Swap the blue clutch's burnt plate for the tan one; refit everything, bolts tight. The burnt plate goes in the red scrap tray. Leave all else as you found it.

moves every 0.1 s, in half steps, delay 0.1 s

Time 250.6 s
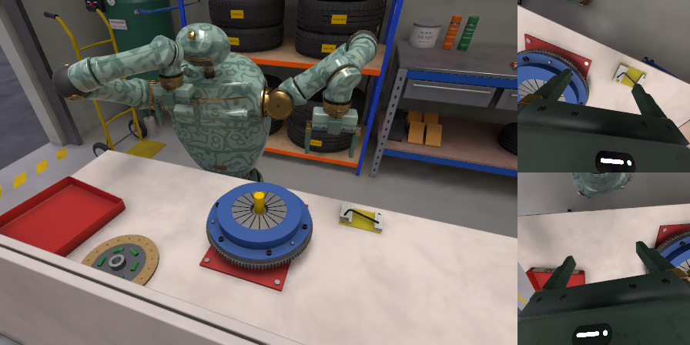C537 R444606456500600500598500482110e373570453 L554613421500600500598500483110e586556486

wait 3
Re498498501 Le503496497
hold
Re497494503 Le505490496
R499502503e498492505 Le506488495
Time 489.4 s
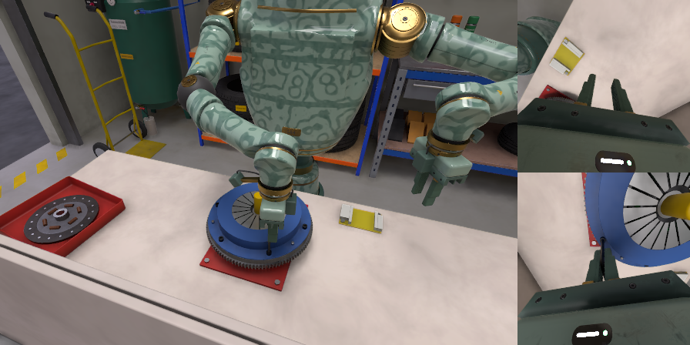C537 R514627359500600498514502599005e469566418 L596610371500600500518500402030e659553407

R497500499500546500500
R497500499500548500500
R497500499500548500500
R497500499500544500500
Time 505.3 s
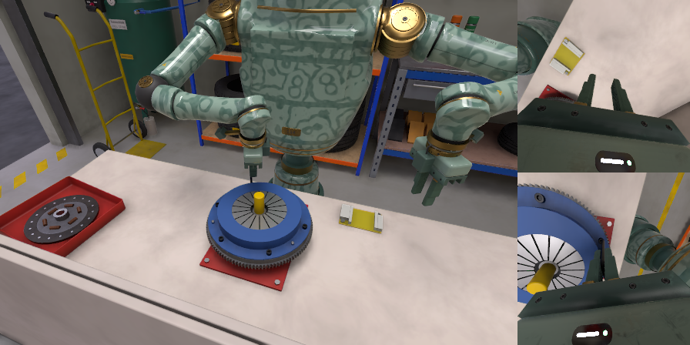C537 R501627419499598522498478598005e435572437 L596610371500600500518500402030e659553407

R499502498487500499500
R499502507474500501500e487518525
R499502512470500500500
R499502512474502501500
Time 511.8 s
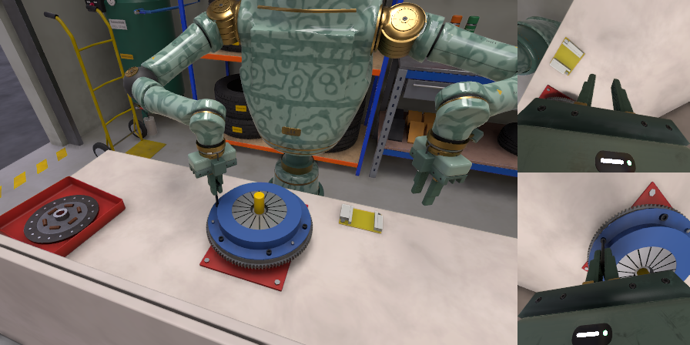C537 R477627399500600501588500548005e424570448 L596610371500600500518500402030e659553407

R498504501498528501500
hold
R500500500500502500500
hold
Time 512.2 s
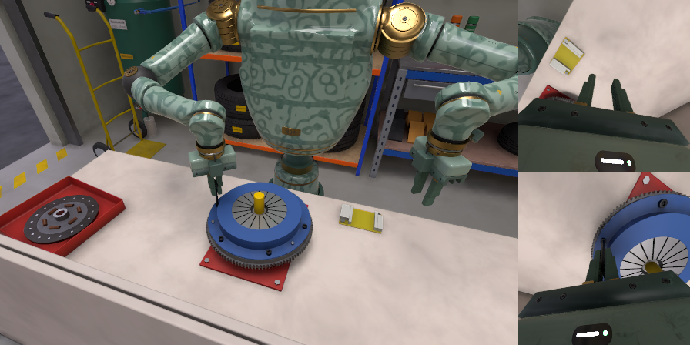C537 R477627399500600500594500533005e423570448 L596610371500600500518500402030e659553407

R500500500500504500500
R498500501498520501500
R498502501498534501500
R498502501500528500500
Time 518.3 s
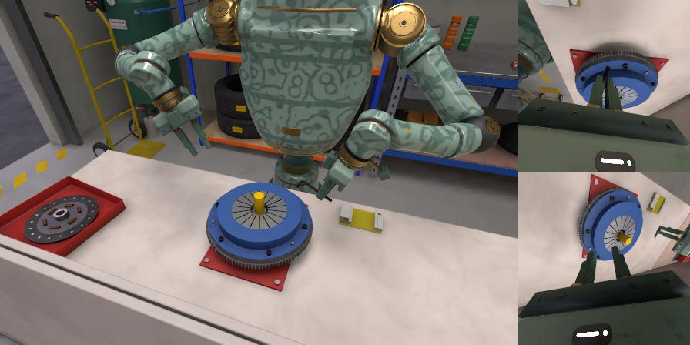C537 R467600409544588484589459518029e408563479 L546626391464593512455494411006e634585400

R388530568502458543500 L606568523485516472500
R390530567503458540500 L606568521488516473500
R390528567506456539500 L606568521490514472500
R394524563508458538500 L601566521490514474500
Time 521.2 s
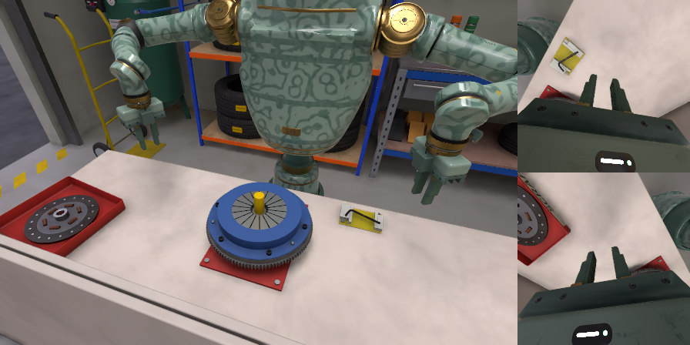C537 R426610432500600501576500565029e405549501 L596610371500600500518500402026e659554407

hold
hold
hold
hold
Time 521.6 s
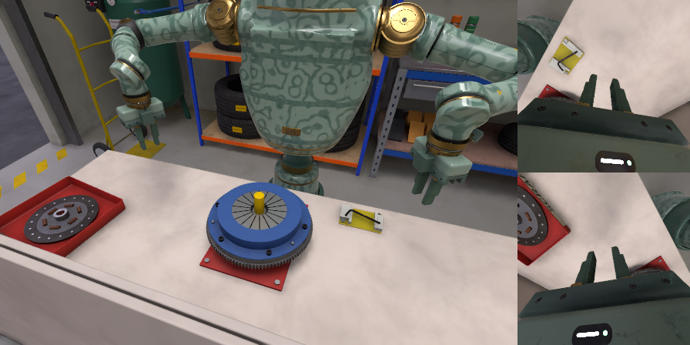C537 R426610432500600501576500565029e405549501 L596610371500600500518500402026e659554407

hold
hold
hold
hold
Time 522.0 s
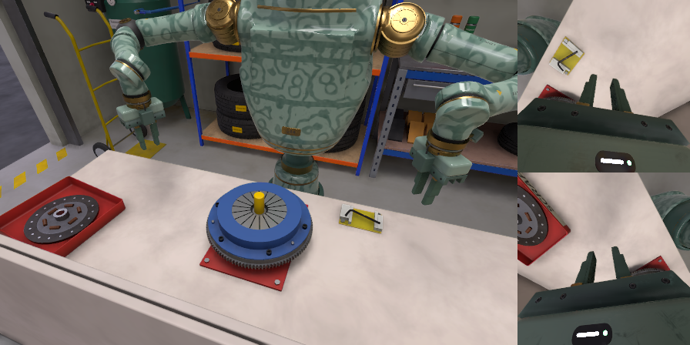C537 R426610432500600501576500565029e405549501 L596610371500600500518500402026e659554407

hold
hold
hold
hold
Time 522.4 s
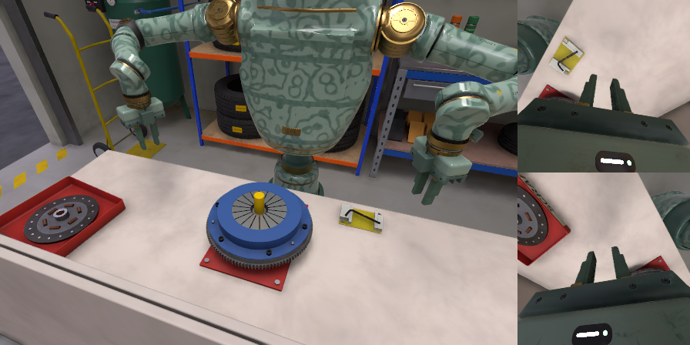C537 R426610432500600501576500565029e405549501 L596610371500600500518500402026e659554407

done
